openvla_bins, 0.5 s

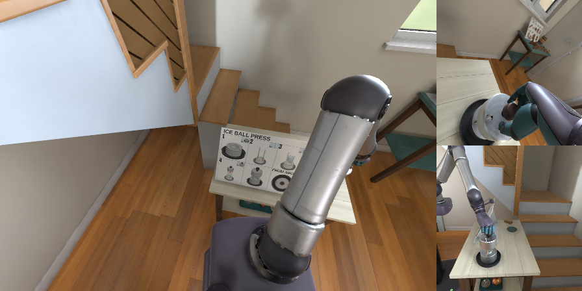R 579 80 765, -2 62 79, 89 -34 29, 26, tips 15 18 125, 15 75 125, 7 44 69, -10 40 62, -22 40 55. Base. Camera 840, 0 -60 -80

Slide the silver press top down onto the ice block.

122 103 86 128 128 128 124 128 117 128 128 139 128 128 127 130 128 128 129 128 128 129 128 128 128
